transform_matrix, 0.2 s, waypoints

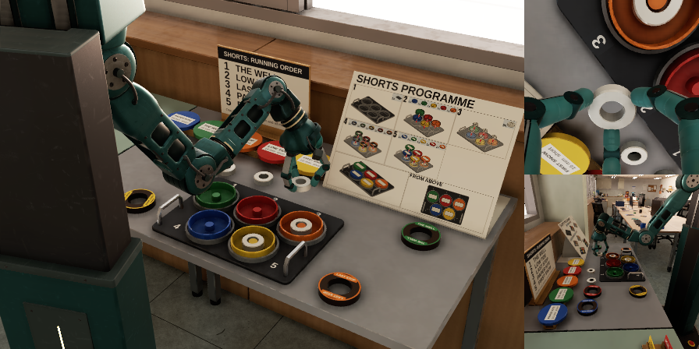R 472 -267 76, 1 -1 -100, -11 99 -1, 44, tips 0 -30 152, 27 15 152, -27 15 152. Base. Camera -874 -559 954, 81 24 -53, 26 -96 -2
matrix: -0.994 -0.114 0.006 0.472 -0.114 0.993 -0.008 -0.267 -0.005 -0.009 -1.000 0.076; gripper: 0.044; thumb: 0.000 -0.030 0.152; index: 0.027 0.015 0.152; middle: -0.027 0.015 0.152
base: 0.000 0.000 0.000

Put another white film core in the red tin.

matrix: -0.993 -0.120 -0.002 0.417 -0.120 0.993 0.001 -0.201 0.002 0.001 -1.000 0.072; gripper: 0.029; thumb: 0.000 -0.021 0.149; index: 0.013 0.008 0.147; middle: -0.013 0.008 0.147
base: 0.000 0.000 0.001
